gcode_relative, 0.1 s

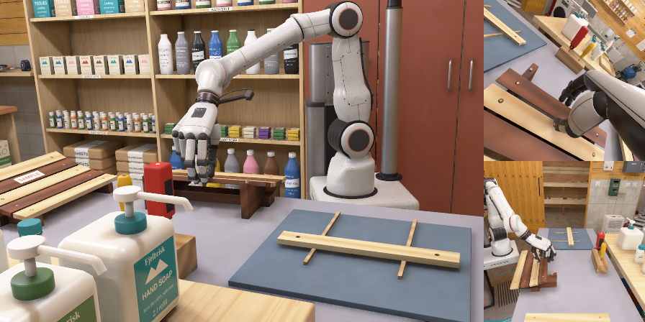R 297 -439 89, 5 -2 -100, 94 -32 5, 45, tips 22 33 177, 33 100 178, 9 100 178, -13 59 83, -32 58 75. Base. Camera 1628 -311 483, -96 -2 -26, -1 100 -4

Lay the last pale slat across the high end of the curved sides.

G91 G1 X-0.2 Y0.6 Z1.7 A0.0 B0.0 C0.0 S48.4
M100 (thumb) -0.1 -1.7 0.0
M100 (index) 0.1 2.3 0.0
M100 (middle) 0.0 2.3 0.0
M100 (ring) 0.6 -3.5 3.1
M100 (little) 1.0 -1.4 4.5
